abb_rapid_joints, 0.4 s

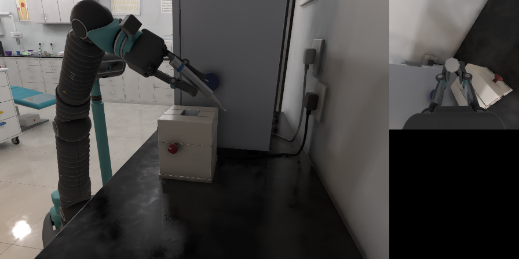R joints -8 14 35 30 75 30, 617 187 1163, 67 58 -47, 7 -68 -73, 17. Torso joints 135. Camera 1008 -81 1242, -77 53 -35, 57 82 1
MoveAbsJ [-7.5,14.2,34.7,29.9,75.4,30.5], vmax, fine, tool0;
g_MoveTo 16.8;
Set_torso [135.4];

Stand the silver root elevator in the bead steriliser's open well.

MoveAbsJ [-10.6,8.7,36.7,24.0,78.9,6.1], vmax, fine, tool0;
g_MoveTo 0.3;
